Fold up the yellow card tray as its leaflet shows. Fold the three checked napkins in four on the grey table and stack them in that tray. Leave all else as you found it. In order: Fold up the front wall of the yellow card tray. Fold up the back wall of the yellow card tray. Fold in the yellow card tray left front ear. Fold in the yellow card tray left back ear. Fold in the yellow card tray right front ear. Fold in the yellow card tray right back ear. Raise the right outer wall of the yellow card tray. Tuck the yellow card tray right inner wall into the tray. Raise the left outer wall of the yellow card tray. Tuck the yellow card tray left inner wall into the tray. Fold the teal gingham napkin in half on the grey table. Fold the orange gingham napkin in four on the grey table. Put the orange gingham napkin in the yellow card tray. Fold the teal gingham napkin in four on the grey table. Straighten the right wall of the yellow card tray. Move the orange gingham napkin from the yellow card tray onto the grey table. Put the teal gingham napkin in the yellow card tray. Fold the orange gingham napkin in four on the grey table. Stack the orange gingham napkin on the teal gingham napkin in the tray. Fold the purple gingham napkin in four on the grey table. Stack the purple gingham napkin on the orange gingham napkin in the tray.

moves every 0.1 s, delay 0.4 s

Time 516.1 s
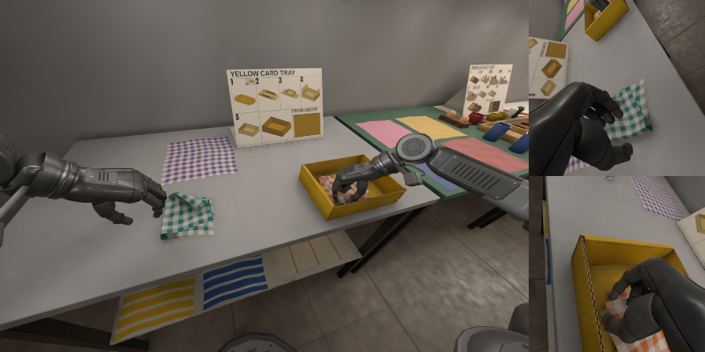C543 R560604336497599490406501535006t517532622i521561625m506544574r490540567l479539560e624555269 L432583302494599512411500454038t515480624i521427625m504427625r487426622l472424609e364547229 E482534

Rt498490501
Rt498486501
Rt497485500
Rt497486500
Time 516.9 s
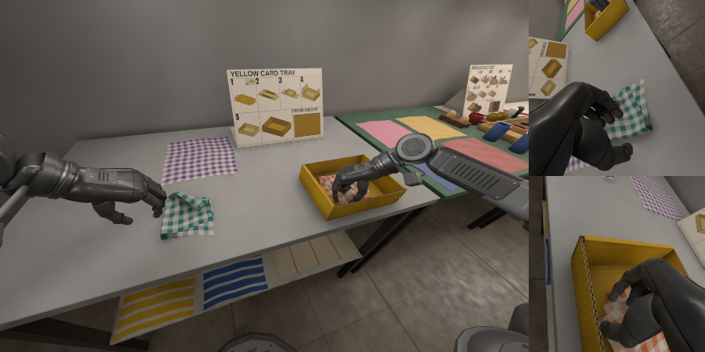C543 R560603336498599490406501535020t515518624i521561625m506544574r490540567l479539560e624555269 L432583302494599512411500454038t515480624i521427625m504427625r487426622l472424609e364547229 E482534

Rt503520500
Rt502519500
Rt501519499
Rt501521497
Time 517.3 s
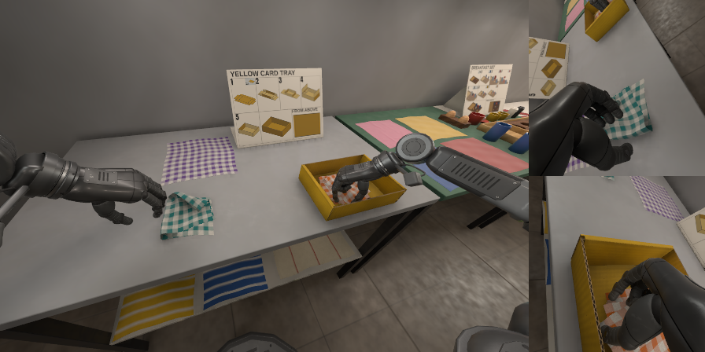C543 R560603336497599490406501535024t514514624i521562625m506544574r490540567l479539560e624555269 L432582302494599512411500454038t515480624i521427625m504427625r487426622l472424609e364547229 E482534

Rt501524494
Rt501520494
Rt500498500
Rt500490502
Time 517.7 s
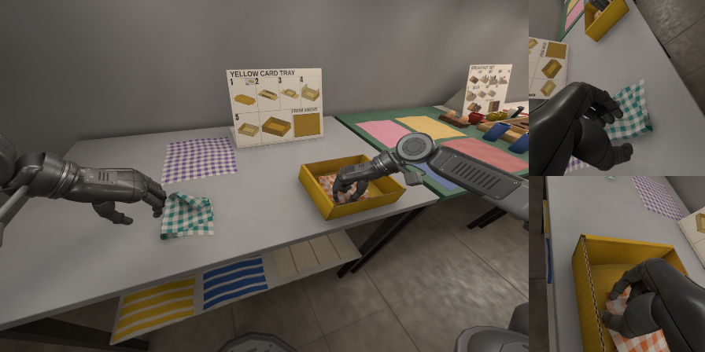C543 R561603336498599490406502535006t516532625i521562625m506544574r490540567l479539560e624555269 L432582302494599512411500454038t515480624i521427625m504427625r487426622l472424609e364547230 E482534

Rt500488502
hold
hold
Rt500496501
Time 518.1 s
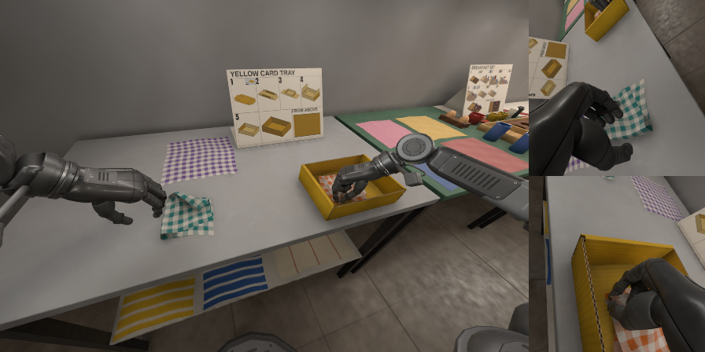C543 R560604336497599490406501535000t517545622i521561625m506544574r490540567l479539560e624555268 L432582302494599512411500454038t515480624i521427625m504427625r487426622l472424609e364547229 E482534

Rt498492501i498502501
Rt497485501i493510501
R500500499t497483501i492513501
R500499499t498484500i492514500
R499496499t499489500i494511500
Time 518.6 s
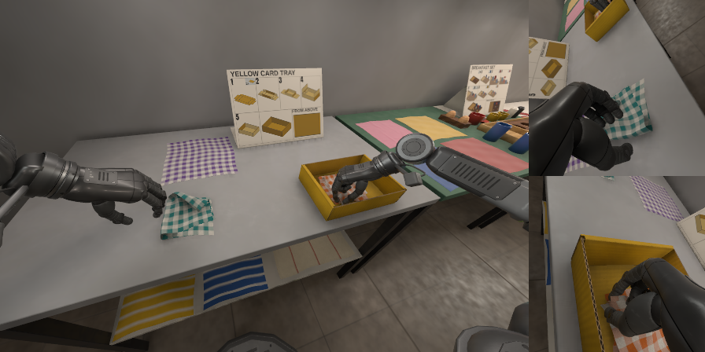C543 R560604336497599490406501535000t517537624i521560625m506544574r490540567l479539560e624555268 L432582302494599512411500454038t515480624i521427625m504427625r487426622l472424609e364547229 E482534

R498494500t500499500
R497492500t501504500i497504499
R496492500t502515498i502488498m500500499r500500498l500500499
R496493499t502526494i504474494m500500497r500500497l500500497
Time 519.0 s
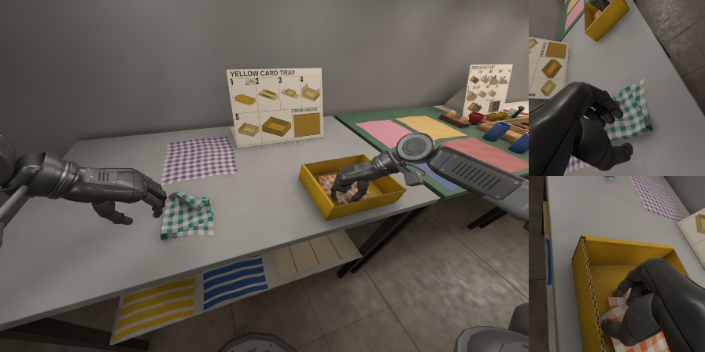C543 R560603335497599490406501534020t514521624i514569625m506544574r490540567l479539560e624555268 L432582302494599512411500454038t515480624i521427625m504427625r487426622l472424609e364547229 E482534

R496494500t500499500i501500500m500500499r500500499l501500500
R497495500t500493502i500505502m500500501r500500501l500500501
Rt499488503
hold
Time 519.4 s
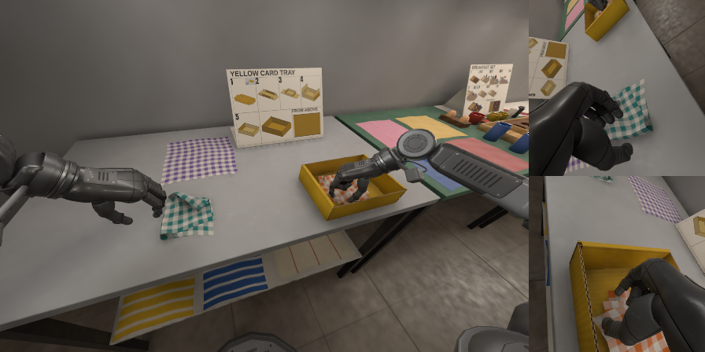C543 R559601335498599490406501535016t515526623i514570624m506544573r490540566l479539559e624555269 L432582302494599512411500454038t515480624i521427625m504427625r487426622l472424609e364547229 E482534

Rm500500501
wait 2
R498492499501499500500
R497484500503497499500
R495474501505495499500
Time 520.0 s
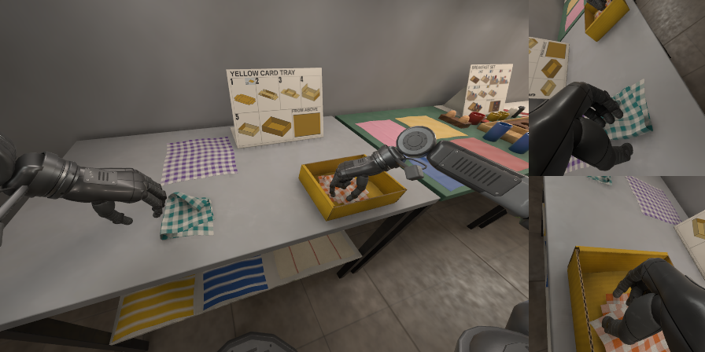C543 R558600336498599490406501534018t515524624i515570626m506543574r490540566l478539560e623555270 L432582302494599512411500454038t515480624i521427625m504427625r487426622l472424609e364547229 E482534

R492469502506494499500
R487466503506493499500
R480466503505493499500
R473470503502493499500
R468475503501494500500
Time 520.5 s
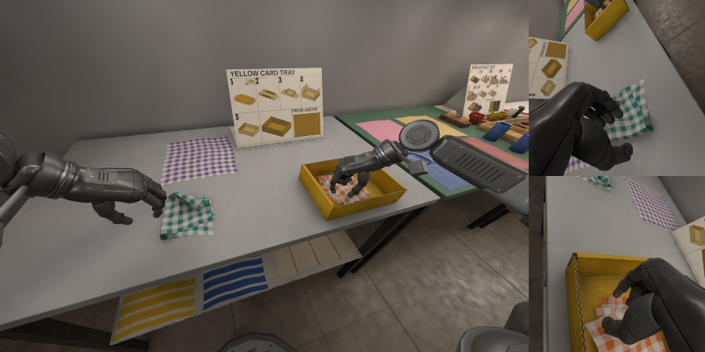C543 R557594336499600493405501531018t515524624i515570626m506543574r490540566l478539560e623555270 L432582302494599512411500454038t515480624i521427625m504427625r487426622l472424609e364547229 E482534

R465478502500494500500
R464480502500494500500
R462483500500494500500
R461487499500495500500e477499527
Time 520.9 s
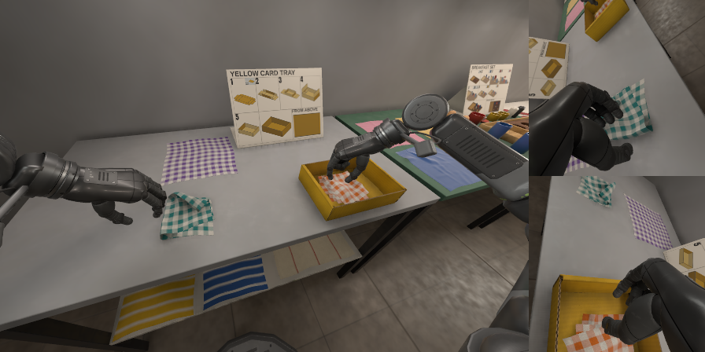C543 R552583338500600500403500523018t515524624i515570626m506543574r490540566l478539560e619557278 L432582302494599512411500454038t515480624i521427625m504427625r487426622l472424609e364547229 E482534

R460491498500496500500
R460494498500497500500
R459497497500497500500
R460499496501497501500
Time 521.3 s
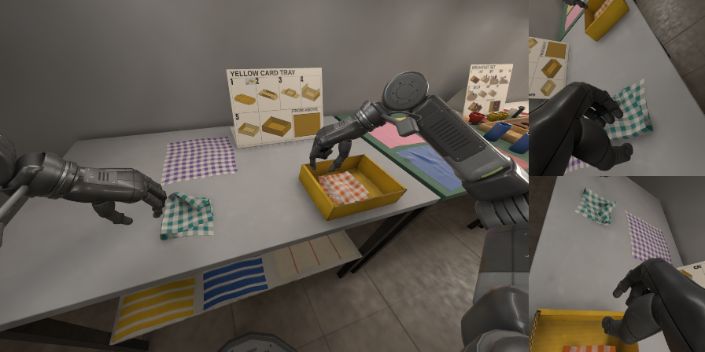C543 R538575339500600499401500515018t515524624i515570626m506543574r490540566l478539560e610559291 L432582302494599512411500454038t515480624i521427625m504427625r487426622l472424609e364547229 E482534

R462500496501497501500
R465499496500497500500
R472499497500497500500
R479499497
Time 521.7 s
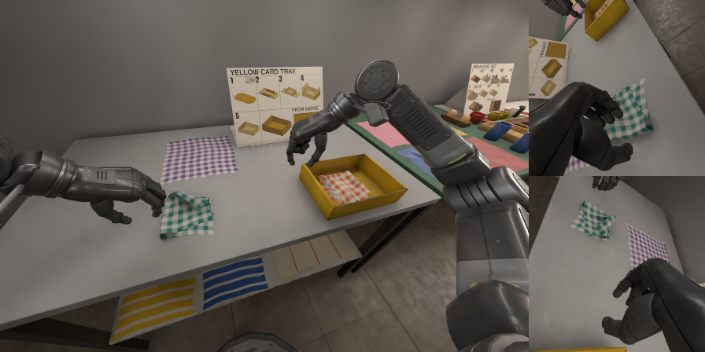C543 R520571338501600499400501509018t515524624i515570626m506543574r490540566l478539560e600558300 L432582302494599512411500454038t515480624i521427625m504427625r487426622l472424609e364547229 E482534

R489499498
hold
hold
hold
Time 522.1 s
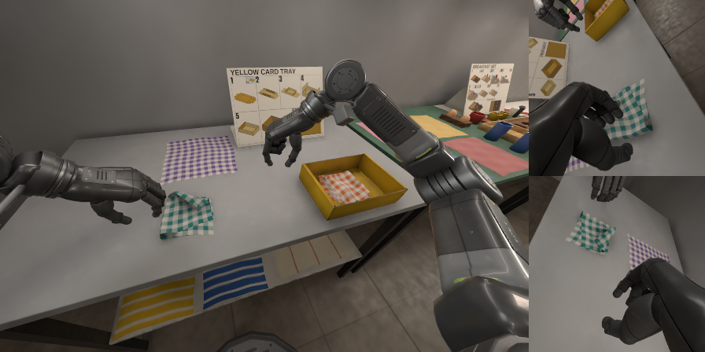C543 R507571338501600499400501505018t515524624i515570626m506543574r490540566l478539560e590558307 L432582302494599512411500454038t515480624i521427625m504427625r487426622l472424609e364547229 E482534

hold
hold
R501500499
hold
hold
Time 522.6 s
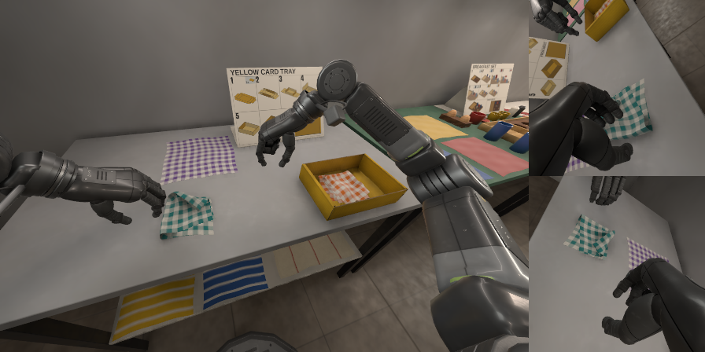C543 R503571337500600500400500504018t515524624i515570626m506543574r490540566l478539560e588558309 L432582302494599512411500454038t515480624i521427625m504427625r487426622l472424609e364547229 E482534

hold
R508499499500501500500t500496500i500504500
R516500500500503500500
R525501500500506500500e522498486
R531502501500507500500
R536503501500508500500
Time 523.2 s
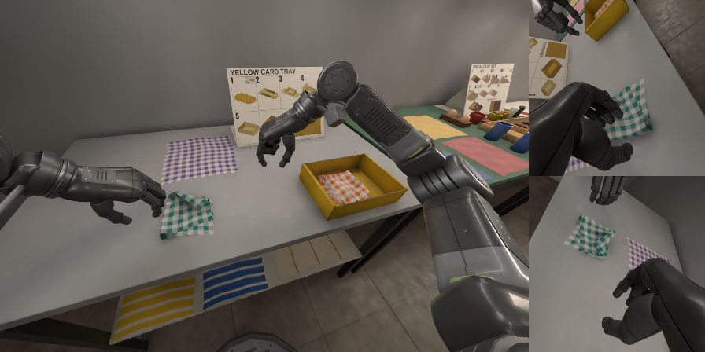C543 R504571337500600500400500504018t515524624i515570626m506543574r490540566l478539560e589559308 L432582302494599512411500454038t515480624i521427625m504427625r487426622l472424609e364547229 E482534

R539504501500508500500
R540504501500509500500
R540504501500509500500
R539505501500509500500
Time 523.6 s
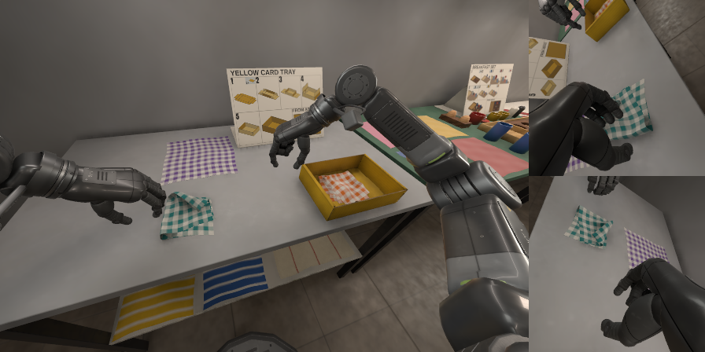C543 R514573338500600500401500512024t515520624i515574626m506544574r490540566l478539560e596558304 L432582302494599512411500454038t515480624i521427625m504427625r487426622l472424609e364547229 E482534

R538508500499509500500
R537512499498509500500
R536516498497510501500
R534519497497510501500
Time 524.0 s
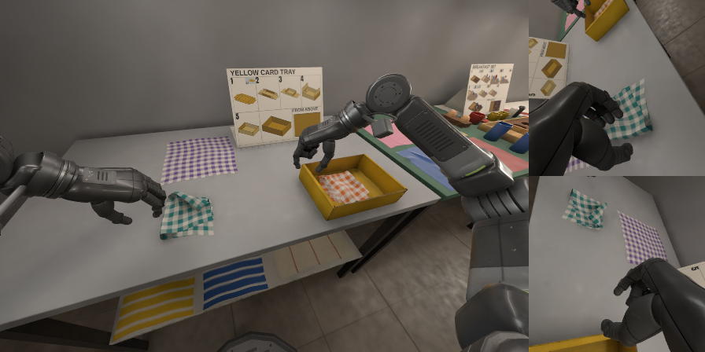C543 R530575339499600500403500524024t515520624i515574626m506544574r490540566l478539560e608559293 L432582302494599512411500454038t515480624i521427625m504427625r487426622l472424609e364547229 E482534

R532521496497510501500
R527524496497509501500
R521525496498508500500
R513523496499506500500
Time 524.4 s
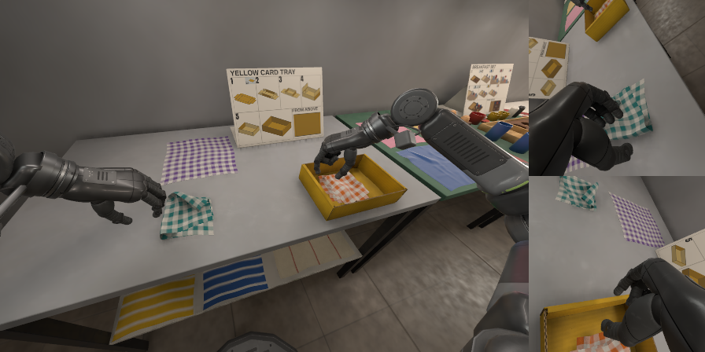C543 R545580338498600497407500537024t515520624i515574626m506544574r490540566l478539560e617558282 L432582302494599512411500454038t515480624i521427625m504427625r487426622l472424609e364547229 E482534

R507518496500504500500
R502509497500502500500
hold
R499499499
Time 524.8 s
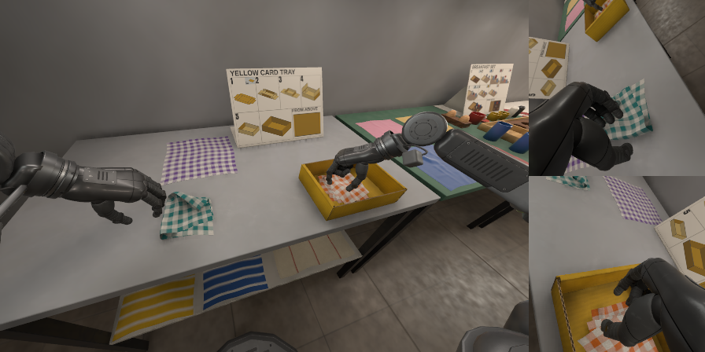C543 R555590337497600494412500548024t515520624i515574626m506544574r490540566l478539560e623555270 L432582302494599512411500454038t515480624i521427625m504427625r487426622l472424609e364547229 E482534

hold
hold
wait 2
R498498499
hold
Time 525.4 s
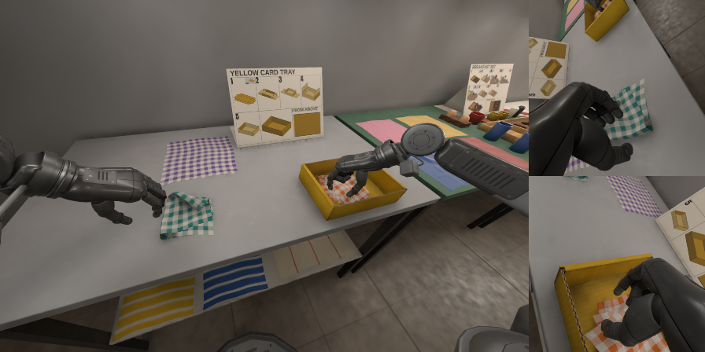C543 R556594337497600494413500550024t515520624i515574626m506544574r490540566l478539560e624553267 L432582302494599512411500454038t515480624i521427625m504427625r487426622l472424609e364547229 E482534

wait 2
Rt500493500i505494500
Rt499488500i505490500
Ri505490500
Ri502493500
hold
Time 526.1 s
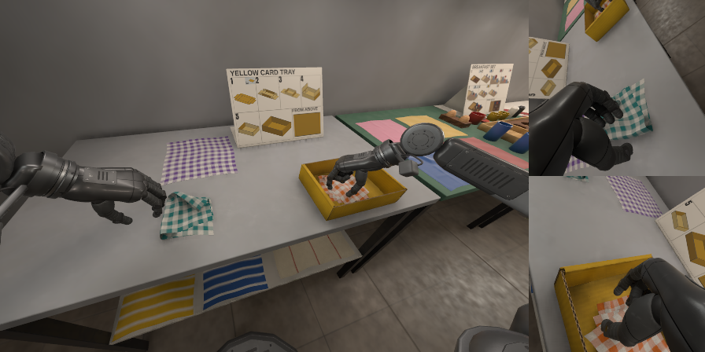C543 R555594337497600494413500550024t515520624i516574626m506544574r490540566l478539560e624554267 L432582302494599512411500454038t515480624i521427625m504427625r487426622l472424609e364547229 E482534

hold
hold
hold
hold
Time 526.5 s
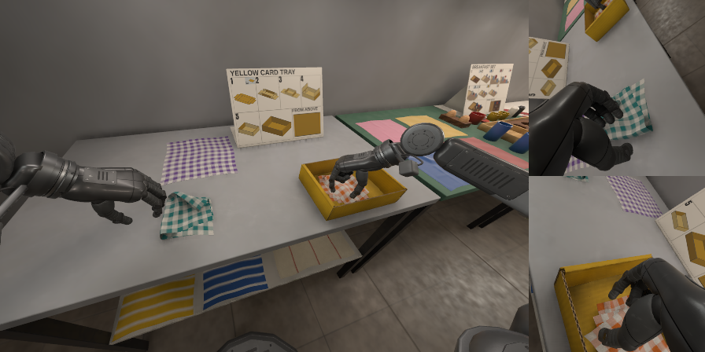C543 R555594337497600494413500550030t514509624i521564626m506544574r490540566l478539560e624554267 L432582302494599512411500454038t515480624i521427625m504427625r487426622l472424609e364547229 E482534

R500501499
R501503499499501500500
R502507499498501500500
R503510499497502501500
R502512498
R502512498
R501509498
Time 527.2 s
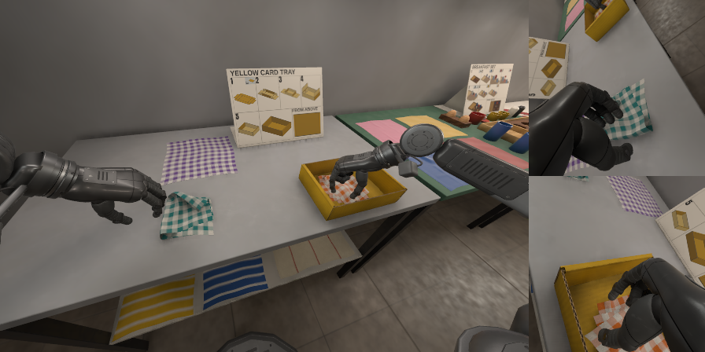C543 R556595337497600493414500550029t514508624i521562626m506544574r490540566l478539560e624553267 L432582302494599512411500454038t515480624i521427625m504427625r487426622l472424609e364547229 E482534

R500506499
R500502499
hold
R500499499
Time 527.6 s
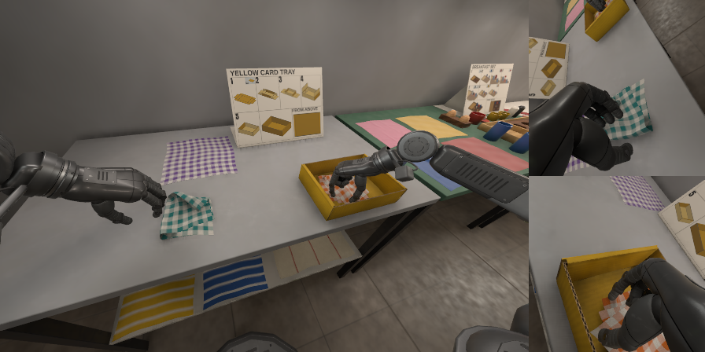C543 R557600336495599490415501552029t514508624i521562626m506544574r490540566l478539560e624553267 L432582302494599512411500454038t515480624i521427625m504427625r487426622l472424609e364547229 E482534

hold
hold
R499501499
R499504499
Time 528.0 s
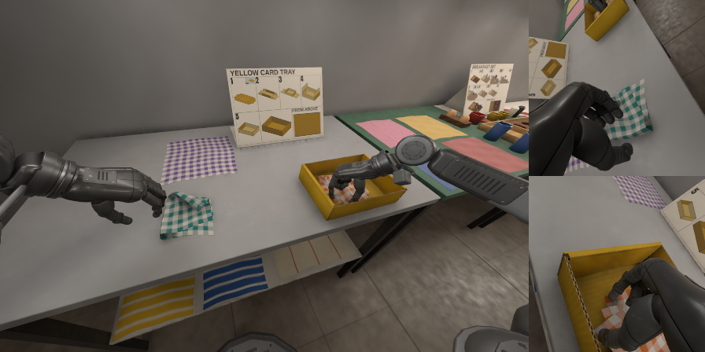C543 R557602336495599491415501552029t514508624i521562626m506544574r490540566l478539560e625553267 L432582302494599512411500454038t515480624i521427625m504427625r487426622l472424609e364547229 E482534

R499506498
R500505498
R500504498
Ri500501500
Ri499502500
Ri499503500
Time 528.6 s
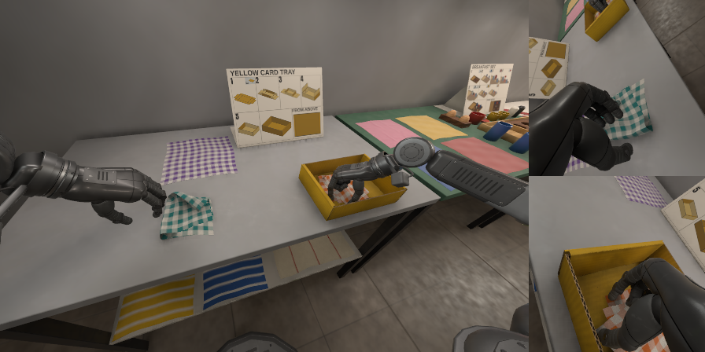C543 R557603336495599491415501552029t514508624i521562626m506544574r490540566l478539560e624554267 L432582302494599512411500454038t515480624i521427625m504427625r487426622l472424609e364547229 E482534

Ri499504501
R501503499t501501500i500502501
Ri500501501
Rt502512500i501501501
R501503499499500499500t503522501i502501501
Rt502521501i502502501
Rt502521499
Rt502526496i499500500
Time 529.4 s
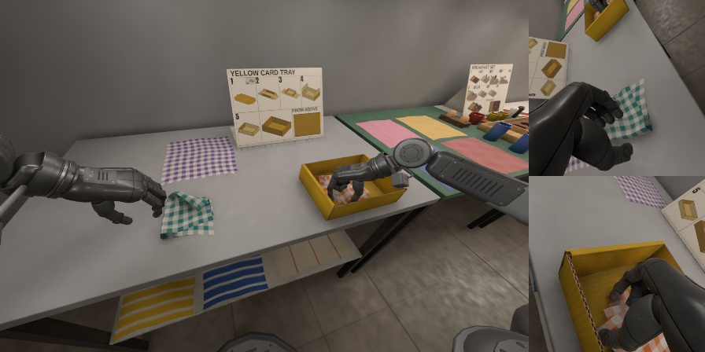C543 R557603336495599491414500552029t513509624i520562625m506544574r490540566l478539560e625554267 L432582302494599512411500454038t515480624i521427625m504427625r487426622l472424609e364547229 E482534

Rt503530492i499499499
Rt503524492i499499499
R500503499t500499500i498500500
Rt500489503i498501500
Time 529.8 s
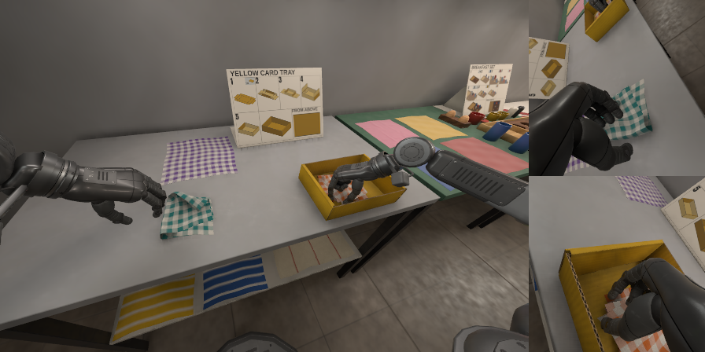C543 R557603336496599490415502552014t515525626i522563626m506544574r490540566l478539560e624554267 L432582302494599512411500454038t515480624i521427625m504427625r487426622l472424609e364547230 E482534

Rt500487504i498501501
Rt500490502
Ri500502501
Rt498492501i501502501
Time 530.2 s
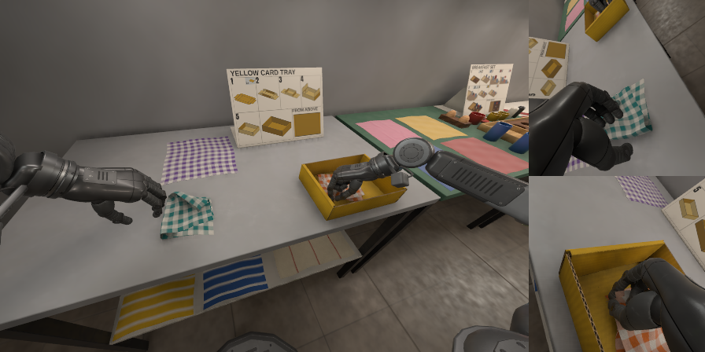C543 R557603336495599490414501552000t517548621i521562625m506544574r490540566l478539560e625554267 L432582302494599512411500454038t515480624i521427625m504427625r487426622l472424609e364547229 E482534

Rt498492501i503503501
Rt497492501i503504501
R501502499i501502500
R500499499t497496501
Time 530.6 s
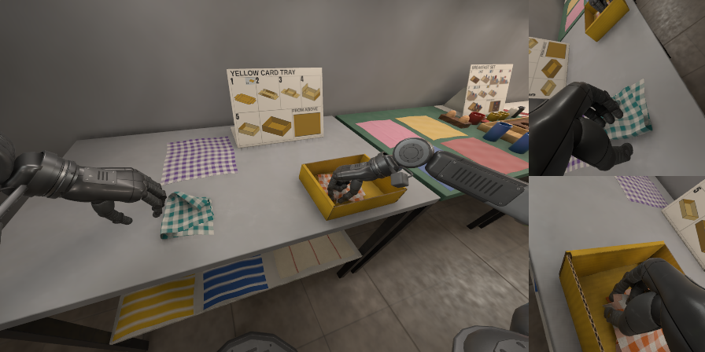C543 R557603336495599490414501552001t517536624i520561625m506544574r490540566l478539560e625554267 L432582302494599512411500454038t515480624i521427625m504427625r487426622l472424609e364547229 E482534

R500495499t498499501i499501500
R499491499t499503501
R498487500t501505500
R496485500t502504499
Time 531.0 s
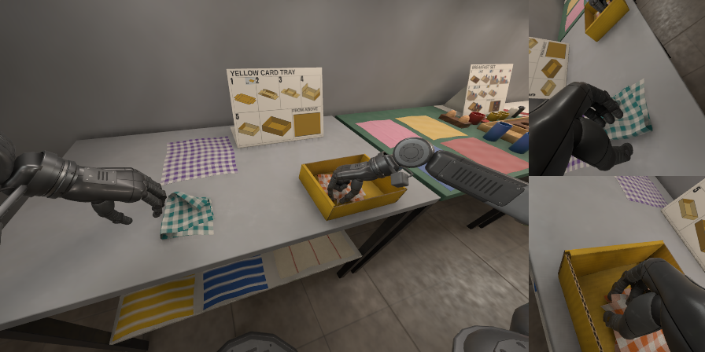C543 R557603336496599490415501552006t516531624i522561625m506544574r490540566l478539560e625554267 L432582302494599512411500454038t515480624i521427625m504427625r487426622l472424609e364547229 E482534

R496484501501499500500t502502499
R496484501501498500500
R497485501501497500500
R498489500501498500500
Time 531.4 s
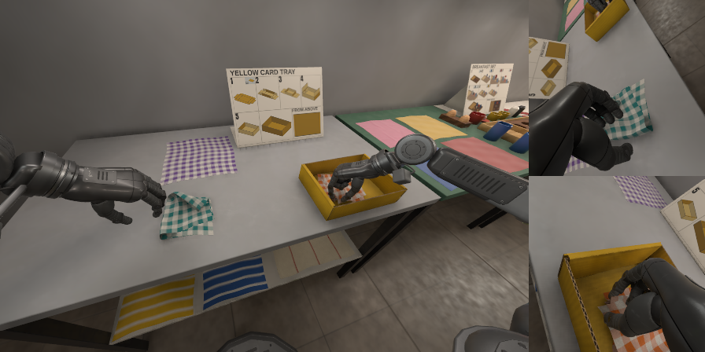C543 R556601336496599490415502552006t514532626i521562625m506544574r490540566l478539560e624554267 L432582302494599512411500454038t515480624i521427625m504427625r487426622l472424609e364547229 E482534

R499495499
hold
R500498499
R498492499501498500500
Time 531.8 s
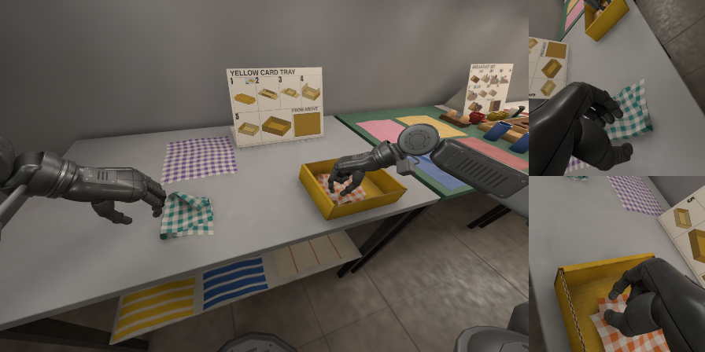C543 R555595337496600491413501550004t516534625i521562625m506544574r490540566l478539560e624554269 L432582302494599512411500454038t515480624i521427625m504427625r487426622l472424609e364547229 E482534

R495483500503496499500
R493477500504494498500
R493475500504493498500
R495481499503495499500
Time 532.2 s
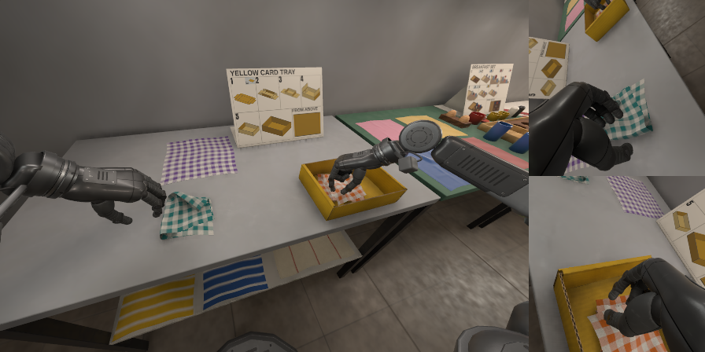C543 R555593337496600491413501549004t516534625i521562625m506544574r490540566l478539560e623554269 L432582302494599512411500454038t515480624i521427625m504427625r487426622l472424609e364547229 E482534

R498490499
hold
hold
hold
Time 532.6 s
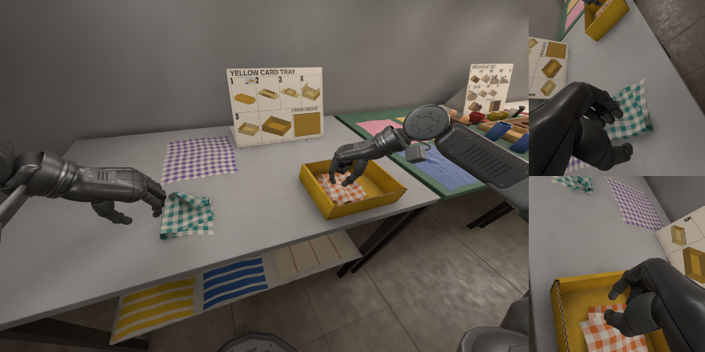C543 R553586338499600496410501543004t516534625i521562625m506544574r490540566l478539560e622555272 L432582302494599512411500454038t515480624i521427625m504427625r487426622l472424609e364547229 E482534

R492495499500498500500
R484491499501496500500
R475486499501494500500
R469482499502493499500
R463480498502492499500
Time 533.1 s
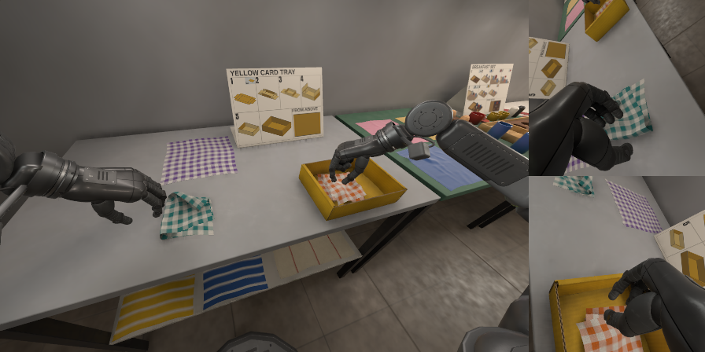C543 R553584338499600497409500541004t516534625i521562625m506544574r490540566l478539560e622555273 L432582302494599512411500454038t515480624i521427625m504427625r487426622l472424609e364547229 E482534

R460481498502491499500
R458486497501491500500
R456491497501491500500e472503531
R456497497500492500500e472502528
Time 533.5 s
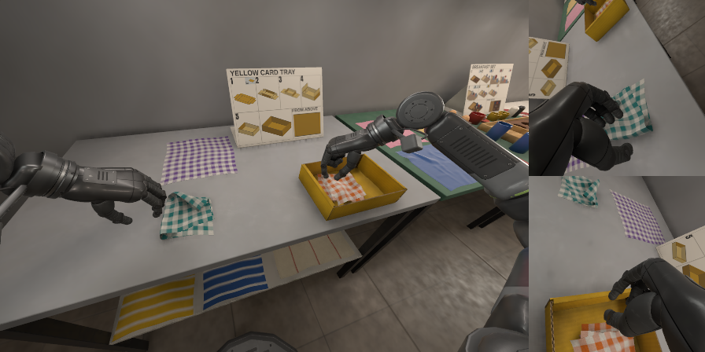C543 R544579338499600498406500534004t516534625i521562625m506544574r490540566l478539560e617558281 L432582302494599512411500454038t515480624i521427625m504427625r487426622l472424609e364547229 E482534

R455501496500493500500
R455504496500493500500
R456504496501493500500
R456504497501493501500
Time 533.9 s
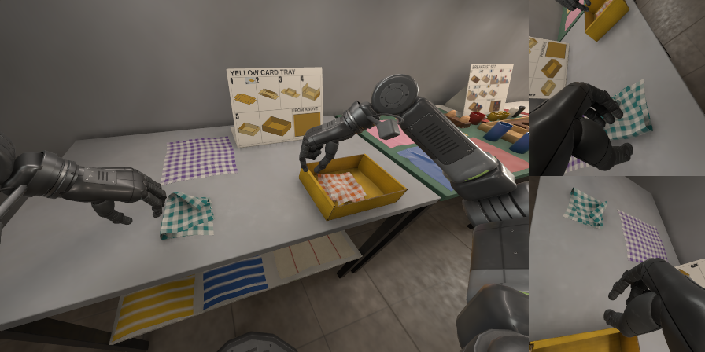C543 R528574337500600500403500522004t516534625i521562625m506544574r490540566l478539560e607561294 L432582302494599512411500454038t515480624i521427625m504427625r487426622l472424609e364547229 E482534

R456504496500493501500
R456504496500493500500
R456504496500493500500
R458504497500494500500e466499515
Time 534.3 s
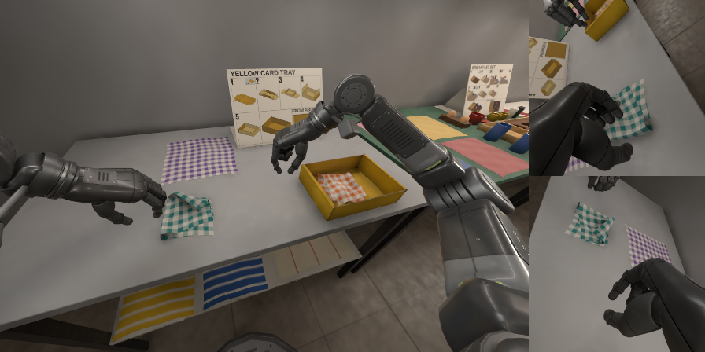C543 R510576336501600500401501512004t516534625i521562625m506544574r490540566l478539560e595562304 L432583302494599512411500454038t515480624i521427625m504427625r487426622l472424609e364547229 E482534

R462504497501494501500
R470502497501495501500
R478501497
R488500498500498500500
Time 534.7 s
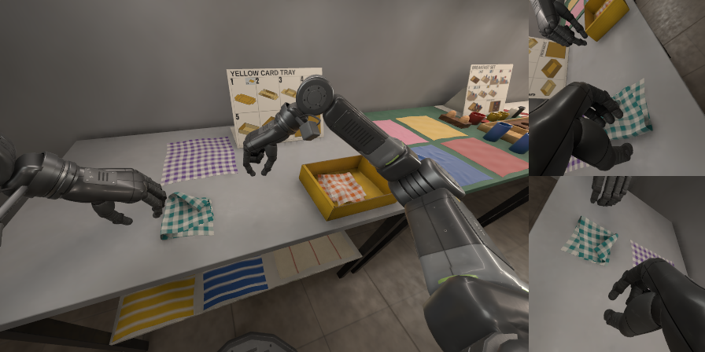C543 R492578335501600500400501503004t516534625i521562625m506544574r490540566l478539560e580564312 L432582302494599512411500454038t515480624i521427625m504427625r487426622l472424609e364547229 E482534

hold
hold
hold
hold
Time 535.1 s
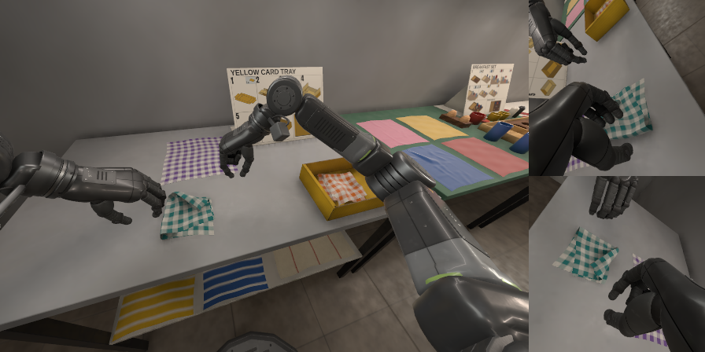C543 R479579334500600500400500496004t516534625i521562625m506544574r490540566l478539560e570563316 L432582302494599512411500454038t515480624i521427625m504427625r487426622l472424609e364547229 E482534

hold
R502499500
hold
hold
hold
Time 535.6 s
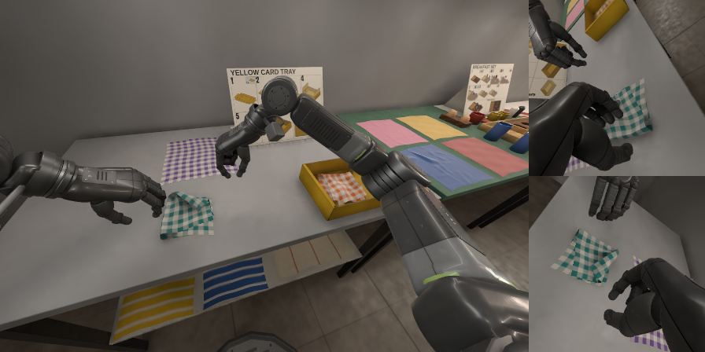C543 R478579334500600500400500495004t516534625i521562625m506544574r490540566l478539560e568563316 L432582302494599512411500454038t515480624i521427625m504427625r487426622l472424609e364547229 E482534

R501499499
Rt500495501i500506502m500500504r500500501
Rt499481502i500519503m499503520r499499514l501498505
Rt499466501i500534501m498525542r498511539l501500525
Rt499462498i500535497m498548544r495545553l497524546
Rt500471496i500524495m499557528r498567539l492559539
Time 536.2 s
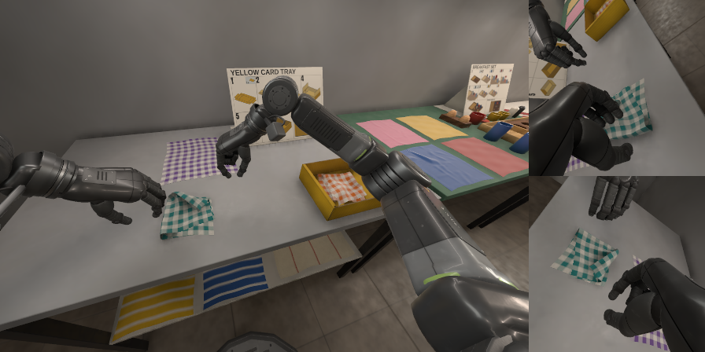C543 R478579334500600500400500495004t516534625i521562625m506544574r490540566l478539560e569563316 L432582302494599512411500454038t515480624i521427625m504427625r487426622l472424609e364547229 E482534

Ri500511497m500534510r499550516l492563516
Rm500519500r501526500l497538497
Rm500508499r501509498l500515494
Rl500506497
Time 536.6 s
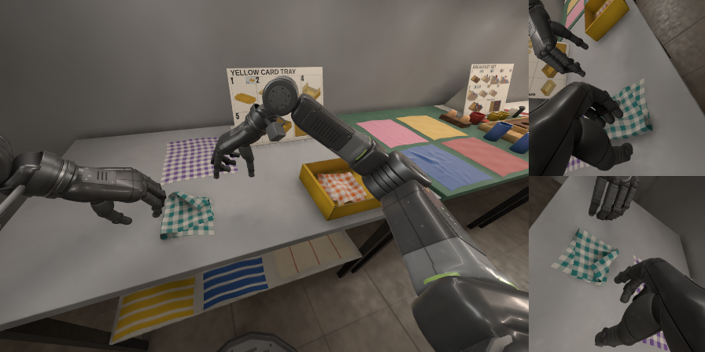C543 R478579334500600500400500495075t515498625i521599626m504576622r487564617l478548599e569563316 L432582302494599512411500454038t515480624i521427625m504427625r487426622l472424609e364547229 E482534

Rm500502500
Rr500501500 E509500
E531500
E559500
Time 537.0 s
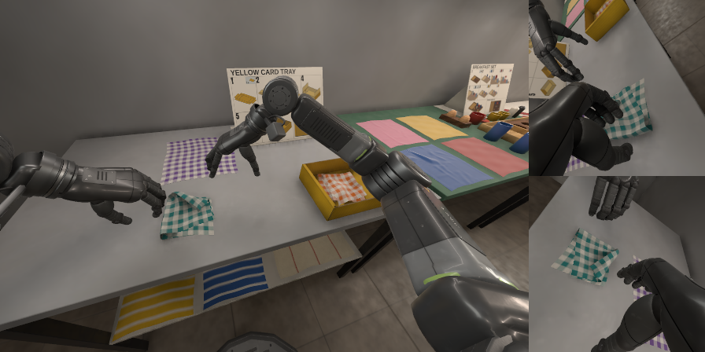C543 R478579334500600500400500495096t515488623i521606624m504604625r487604622l472600604e569563316 L432582302494599512411500454038t515480624i521427625m504427625r487426622l472424609e364547229 E482534

E576500
R501499499 E571500
E548500
hold
